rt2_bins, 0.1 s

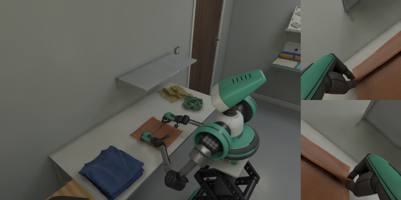R 616 -140 28, 61 5 -79, 79 8 61, 0, tips 14 39 124, 17 51 126, 7 45 63, -10 43 56, -22 42 51. L 598 132 31, 61 -7 -79, -79 8 -61, 0, tips 13 -40 125, 16 -53 126, 6 -45 63, -10 -43 56, -22 -41 51. Base. Camera -262 1045 1170, 55 -64 -53, -77 -64 -2

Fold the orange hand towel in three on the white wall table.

0 128 128 129 128 128 128 255 128 126 128 128 130 129 128 128 128 128 128 128 128 128 128 128 128 128 128 128 128 255 127 131 130 127 126 130 128 128 129 128 128 129 128 128 129 128 128 128
